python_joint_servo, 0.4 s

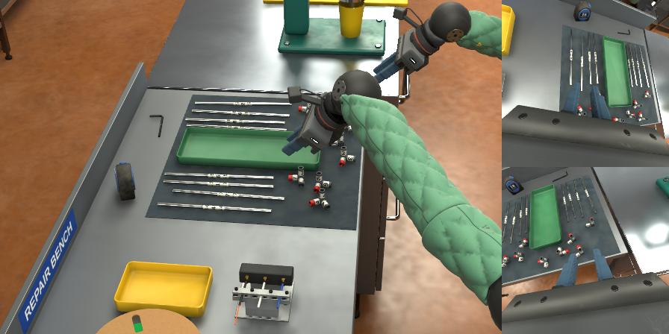R joints 62 -5 -56 83 -148 76 25, 860 352 1023, 54 47 -70, 66 -75 1, 30. L joints -11 86 18 109 -119 65 59, 722 724 1067, 62 23 -75, 54 -82 19, 21. Torso joints 653. Camera -308 1536 1990, 66 -46 -60, -59 -80 -5
right.servo_j([1.074, -0.080, -0.979, 1.454, -2.584, 1.321, 0.445])
right.gripper.move(0.030)
left.servo_j([-0.192, 1.500, 0.307, 1.901, -2.080, 1.135, 1.033])
left.gripper.move(0.021)
torso.move(0.653)

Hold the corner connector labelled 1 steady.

right.servo_j([1.171, -0.138, -1.115, 1.334, -2.560, 1.310, 0.630])
left.servo_j([-0.371, 1.794, 0.224, 1.789, -1.995, 0.888, 1.214])
